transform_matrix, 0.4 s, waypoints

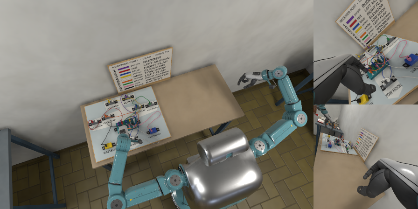R 474 -389 242, -4 31 -95, 75 64 18, 15, tips 15 26 124, 15 68 126, 7 44 74. L 426 413 183, 0 0 -100, -100 0 0, 28, tips 15 -17 125, 15 -77 126, 6 -43 74. Base. Camera 28 336 1356, 41 -13 -90, -33 -94 -2
right matrix: -0.661 0.749 -0.037 0.474 0.705 0.638 0.309 -0.389 0.255 0.178 -0.950 0.242; gripper: 0.015; thumb: 0.015 0.026 0.124; index: 0.015 0.068 0.126; middle: 0.007 0.044 0.074
left matrix: -0.003 -1.000 0.000 0.426 -1.000 0.003 -0.002 0.413 0.002 0.000 -1.000 0.183; gripper: 0.028; thumb: 0.015 -0.017 0.125; index: 0.015 -0.077 0.126; middle: 0.006 -0.043 0.074
base: 0.000 0.000 0.000

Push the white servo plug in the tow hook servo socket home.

right thumb: 0.015 0.025 0.125
left matrix: -0.003 -1.000 -0.003 0.415 -1.000 0.003 -0.002 0.413 0.002 0.003 -1.000 0.244; middle: 0.006 -0.043 0.075
